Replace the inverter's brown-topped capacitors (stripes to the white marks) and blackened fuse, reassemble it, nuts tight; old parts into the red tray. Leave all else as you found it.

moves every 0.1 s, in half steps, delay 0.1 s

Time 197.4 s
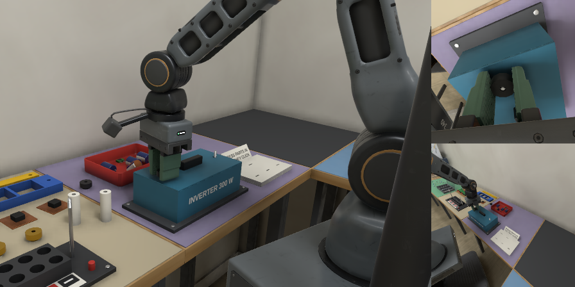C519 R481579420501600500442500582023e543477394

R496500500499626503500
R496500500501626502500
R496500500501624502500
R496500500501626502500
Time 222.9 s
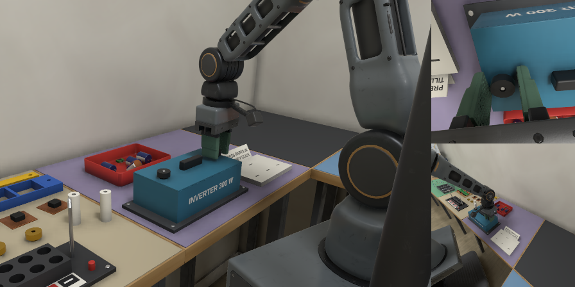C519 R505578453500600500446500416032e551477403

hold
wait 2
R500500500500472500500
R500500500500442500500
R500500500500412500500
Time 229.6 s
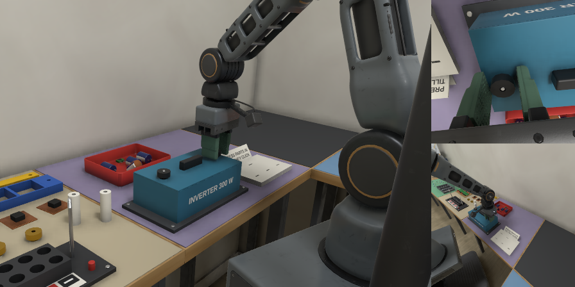C519 R505578453500600500443500418032e551477403

R500500500499412498500
R500500500499390498500
R500500500500378500500
R501500502500378500500
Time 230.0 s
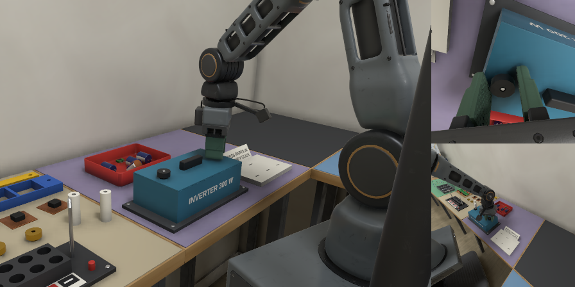C519 R505578453500600500487500401032e550477403

R501500502500376500500
R500500500499378498500
R500500500499378498500
R500500500500378500500
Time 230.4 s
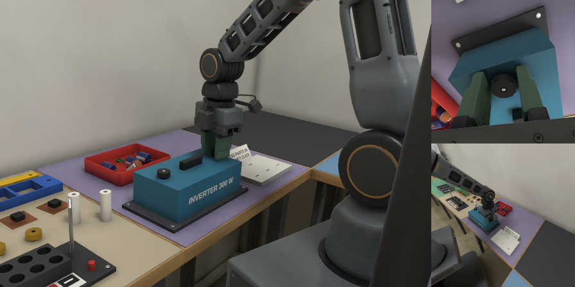C519 R505578453500600500576500436032e551477403

R500500500500376500500
R500500500500376500500
R500500500499376498500
R500500500499378498500
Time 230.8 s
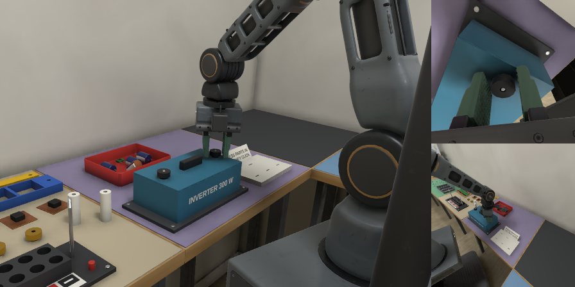C519 R505578453500600500600500508032e551477403

R500500500500376500500
R500500500500376500500
R500500500500378500500
R500500500502376499500
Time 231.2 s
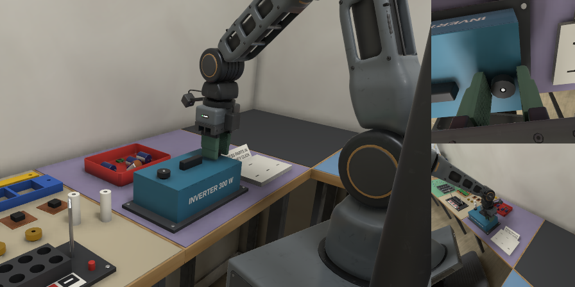C519 R505579453500600500548500588032e551477403

R500500500502378499500
R500498500499376498500
R500500500499376498500
R500500500500378500500
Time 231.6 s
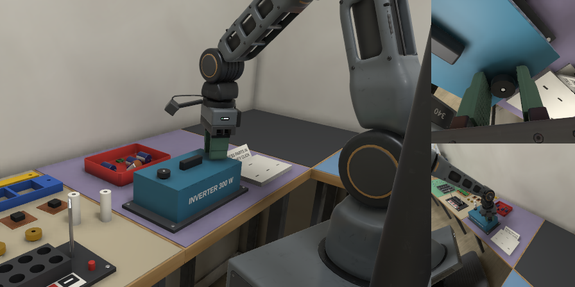C519 R505578453500600500461500592032e551477403

R500500500500378500500
R500500500499378498500
R500500500499376498500
R500500500500380500482
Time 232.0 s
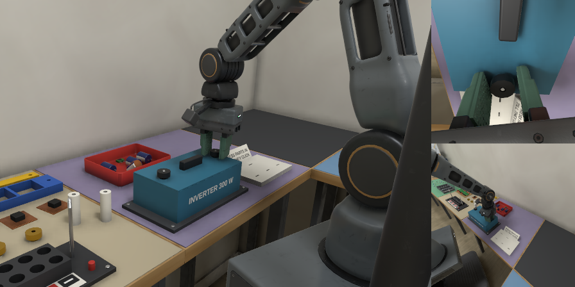C519 R505578453500600500408500539032e550477403

R500500500500400500500
R500500500500428500500
R500500500500484500500
R501500502500540500500
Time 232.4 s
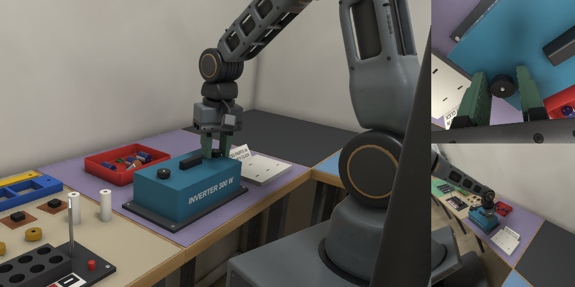C519 R505579453500600500409500458027e550477403

R500500500501586502500
R500500500501610502500
R500500500500620500500
R500500500501624502500
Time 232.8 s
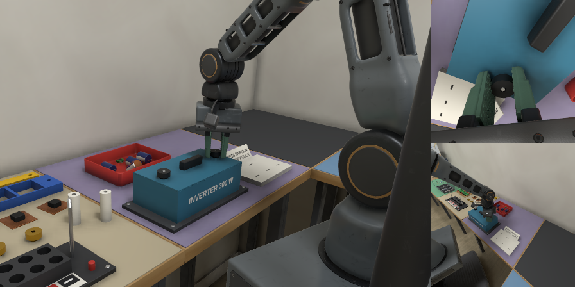C519 R505579453500600500400500507023e551477403

R500500500501622502500
R500500500501624502500
R498500501501622502500
R498500501501622502500
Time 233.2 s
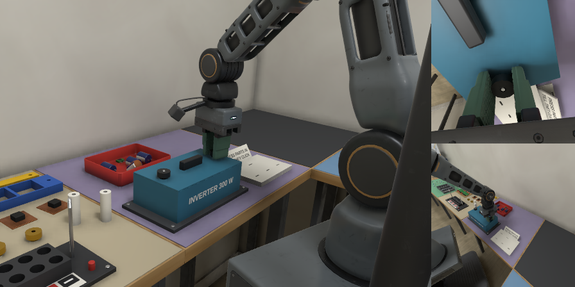C519 R505579453501600500434501575023e550477403

R498500501501622502500
R498500501503622501500
R498500501503622501500
R498500501503624501500
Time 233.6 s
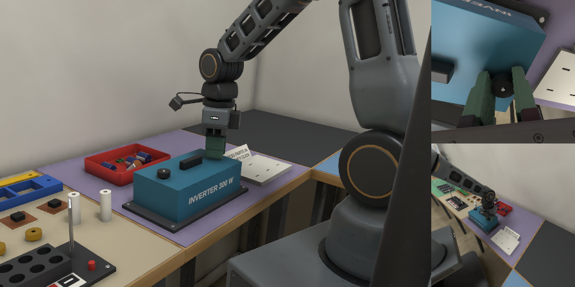C519 R505579453501600499516501599023e550477403

R498500501503622501500
R498500501503624501500
R498500501503622501500
R498500501503622501500
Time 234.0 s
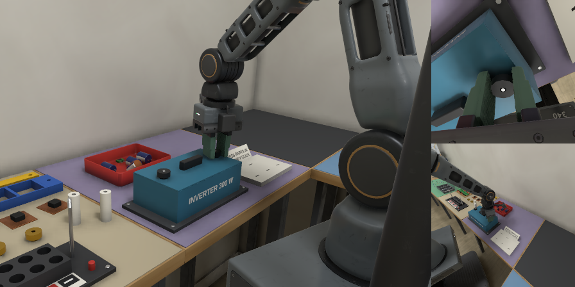C519 R505579453500600499592500539023e550477403

R498500501503622501500
R498500501503622501500
R500500500503624501500
R500500500503622501500
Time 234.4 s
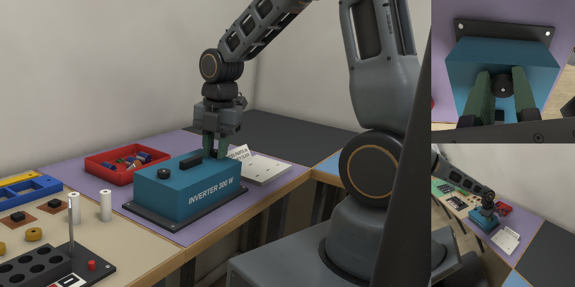C519 R505579453500600499593500463023e550477403

R500500500501622502500
R500500500501624502500
R500500500503624501500
R500500500503620501510
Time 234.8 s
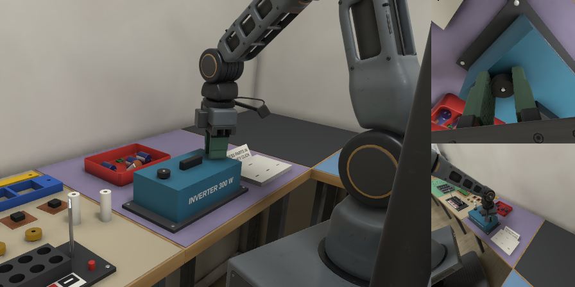C519 R505579453500600499520499402023e550477403

R500500500503600501509
R500500500503578501500
R500500500503542501500
hold
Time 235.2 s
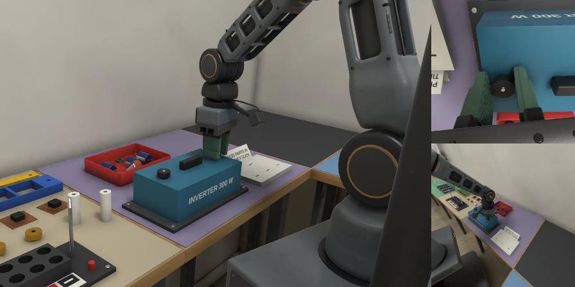C519 R505579453500600499454500411026e550477403

R500498500500502500500
hold
hold
hold
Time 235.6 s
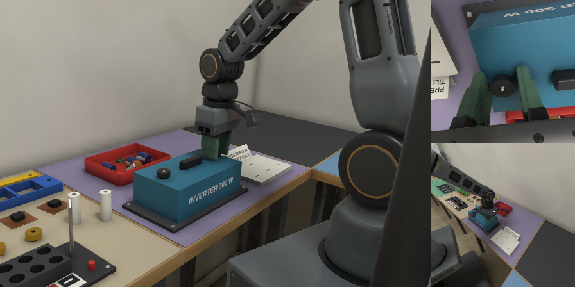C519 R505579453500600500443500418032e551477403

R500500500500474500500
R500500500500444500500
R500500500500414500500
R500500500499394498500
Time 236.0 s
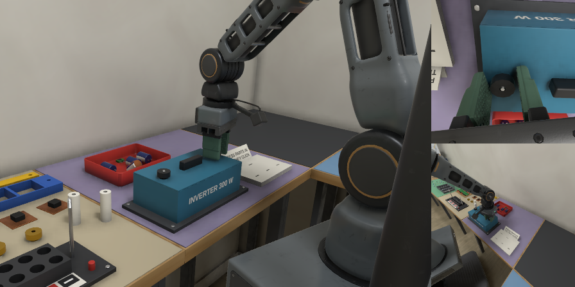C519 R505579453500600500467500406032e551477403

R500500500499386498500
R500500500500382500500
R501500502500382500500
R501500502500382500500
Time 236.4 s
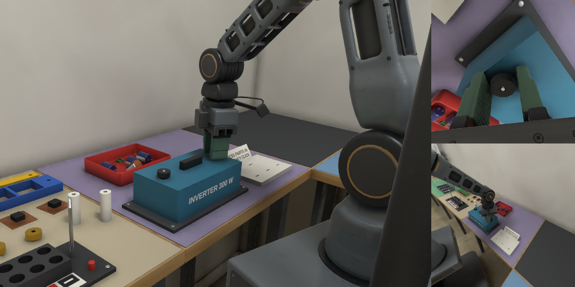C519 R505579453500600500547500412032e551477403

R500500500499382498500
R500500500499382498500
R500500500500382500500
R500500500500382500500
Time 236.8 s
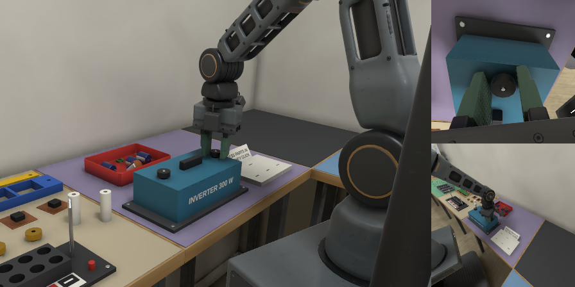C519 R505579453500600500597500478032e550477403

R500500500500382500500
R500500500500384500500
R500500500500382500500
R500500500501382497500
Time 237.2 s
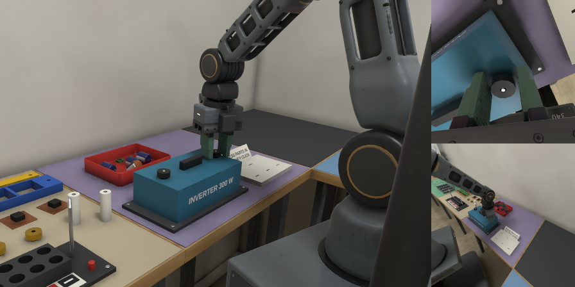C519 R505579453500600500581500559032e551477403

R500500500501382497500
R500500500499382498500
R500500500500382500500
R500500500500384500500
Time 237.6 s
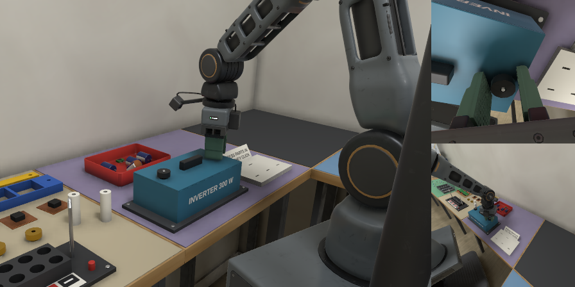C519 R505579453500600500508500600032e550477403

R500500500500382500500
R500500500499384498468
R500500500499402498500
R500500500500430500500
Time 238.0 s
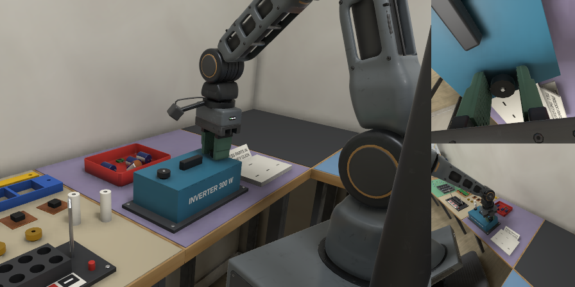C519 R505579453500600500432500573032e550477403

R500500500500486500500
R501500502500540500500
R501500502501582502500
R501500502501604502500
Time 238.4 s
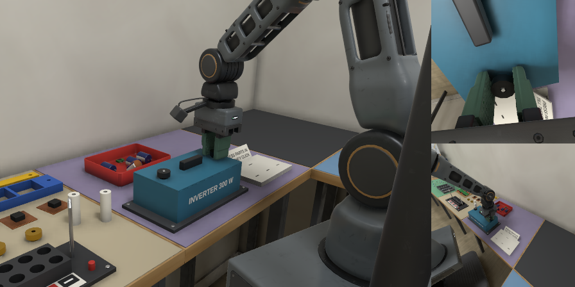C519 R505579453500600500432501574024e550477403

R500500500501616502500
R500500500501618502500
R500500500503618501500
R500500500503618501500
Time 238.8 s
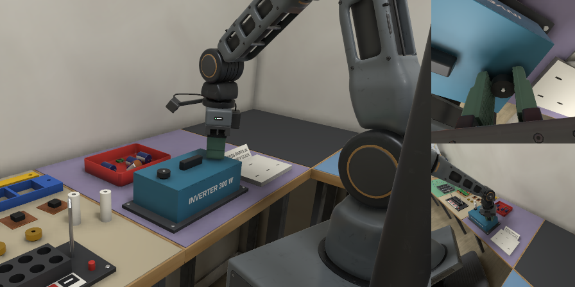C519 R505579453500600500509500600024e550477403

R500500500501618502500
R500500500501618502500
R500500500500618500500
R500500500500616500500
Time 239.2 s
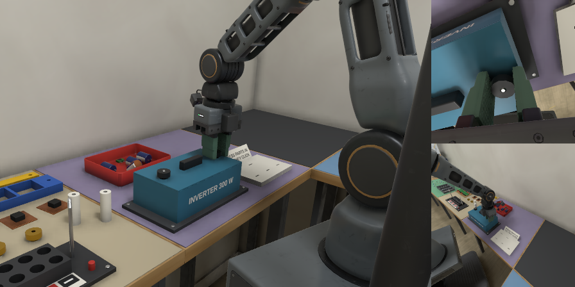C519 R505579453500600500581500559024e550477403

R500500500500618500500
R500500500500618500500
R500500500501618502500
R500500500501616502500
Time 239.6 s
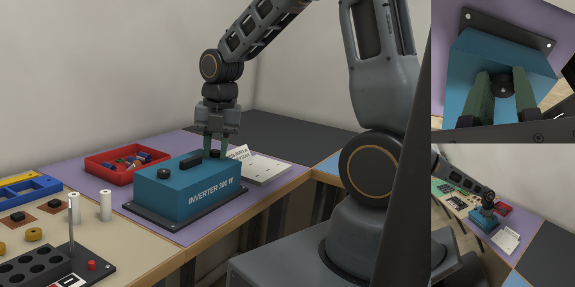C519 R505579453500600500598500479024e550477403

R500500500501620502500
R500500500501616502500
R498500501501600502500
R498500501500576500500
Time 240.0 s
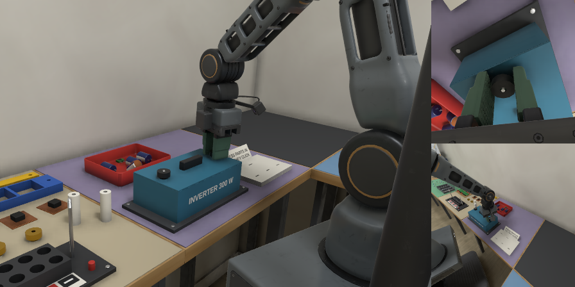C519 R505579453500600500551500414025e550477403

R498500501500544500500
hold
hold
hold
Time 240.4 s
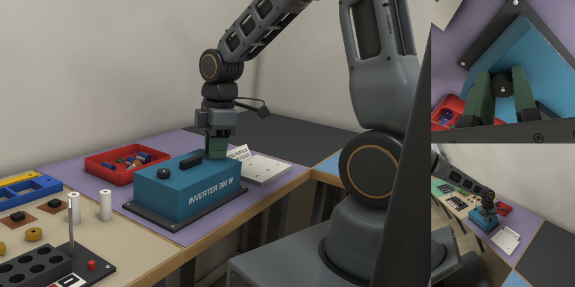C519 R505579453500600500528500404023e550477403

R500500500500528500500
R500500500500550500500
R500500500500548500500
R500500500500532500511
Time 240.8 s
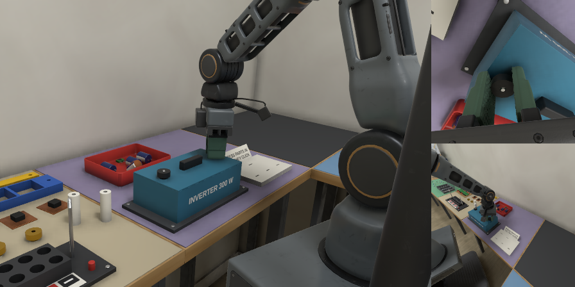C519 R505579453500600500512500401023e550477403

R500500500500520500500
hold
hold
hold
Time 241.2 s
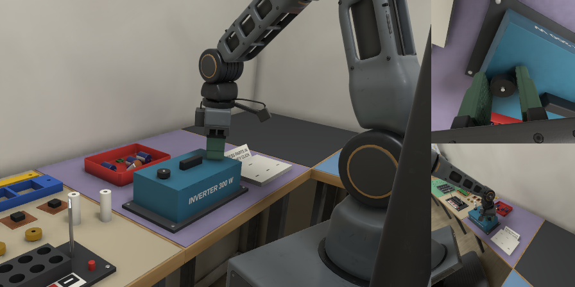C519 R505579453500600500498500400034e550477403

hold
hold
hold
R500484500
R500466500500500500540
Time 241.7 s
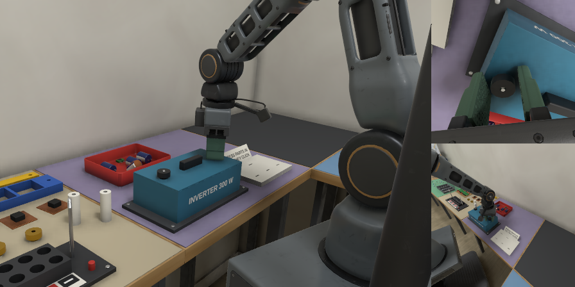C519 R505579453500600500497500400034e550477403

R500438500501500502540
R502418499500500500540
R502412499500500500540
R500420500500500500540
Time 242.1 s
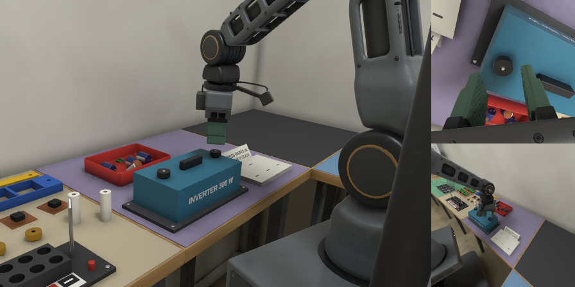C519 R505567453500600500497500400045e555475398

R500442500500500500539
R500462500
R500484500
hold
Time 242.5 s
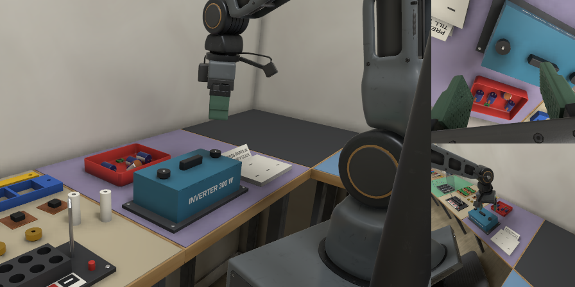C519 R505554453500600500497500400081e559473394

hold
hold
hold
hold
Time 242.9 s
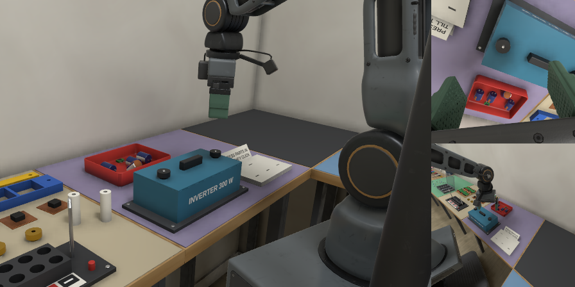C519 R505554453500600500497500400093e559473394

hold
hold
hold
hold
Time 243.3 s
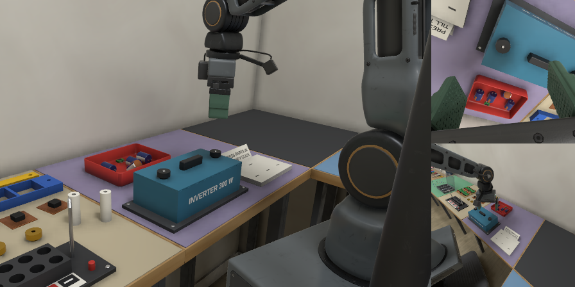C519 R505554453500600500497500400093e559473394

hold
hold
hold
hold
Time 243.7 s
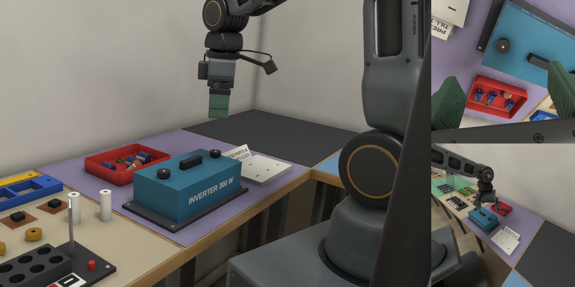C519 R505554453500600500497500400093e559473394

done
